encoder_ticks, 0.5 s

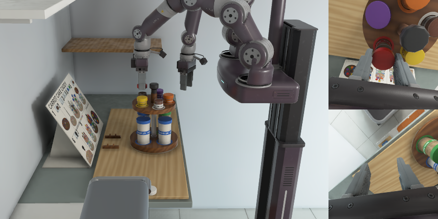R joints -2 -7 55 121 3 11 29, 273 -178 222, 1 1 -100, 49 87 1, 54. L joints -29 34 27 70 0 49 29, 474 -43 270, 0 0 -100, 2 100 0, 43. Torso joints 879. Base. Camera 436 1548 798, -3 -93 -37, -100 3 1
2020,1973,2671,3420,2084,2170,2373,54,1715,2438,2351,2842,2044,2608,2373,43,879,0,0,2048

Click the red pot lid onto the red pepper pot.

2020,1973,2671,3420,2084,2170,2373,54,1715,2451,2364,2843,2044,2581,2373,32,879,0,0,2048
